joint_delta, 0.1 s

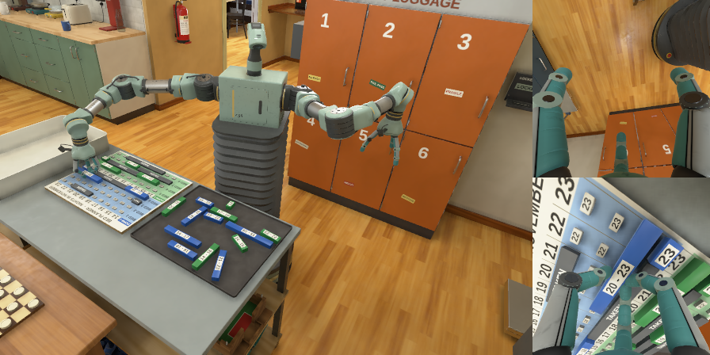R joints 74 84 -91 73 -112 85 -17, 367 -662 39, 1 -1 -100, -94 33 -2, 17, tips 0 -23 147, 6 12 142, -7 12 142. L joints 99 22 72 114 32 125 87, 182 580 257, 0 0 -100, 0 -100 0, 142, tips 0 82 147, 71 -41 147, -71 -41 147. Torso joints 354. Base. Camera 1433 314 904, -82 -13 -56, -20 98 6

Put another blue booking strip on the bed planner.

R499499500499501498500502t500498500i502501500m498501500 B500500500
